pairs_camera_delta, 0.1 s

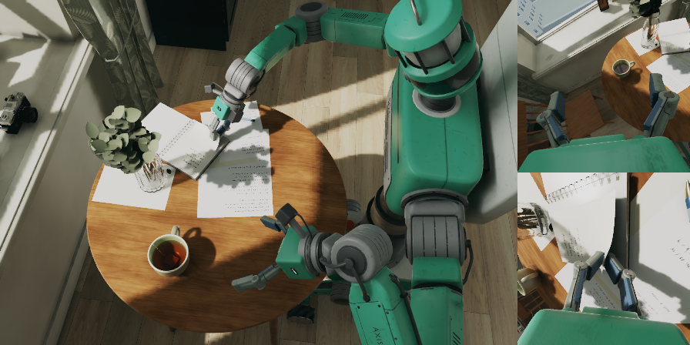R -128 -108 1403, -40 70 59, 70 -18 69, 2. L -16 142 845, -79 10 61, 36 -73 58, 116. Base. Camera 1184, 0 -52 -86

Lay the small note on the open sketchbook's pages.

R: position x=+0 y=+0 z=+0 grip=+29 | L: position x=+0 y=+0 z=+0 rotation rx=+0.0 ry=+0.0 rz=+0.0 | base forward=+0 left=+0 turn_left=+0.0
